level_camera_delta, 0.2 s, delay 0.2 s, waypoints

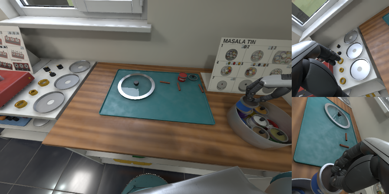R 436 331 264, -2 100 4, -80 -4 60, 5, tips 16 37 124, 24 57 125, 6 58 125. L -465 98 129, 0 100 0, 20 0 -98, 96, tips 15 12 123, 21 -106 124, 4 -106 125. Base. Head -11 50. Camera 496, 0 77 64, 100 0 0

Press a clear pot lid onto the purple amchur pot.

R524511470499500500495t501513496i499494498m500494498 L500499500500500500500 B500500500
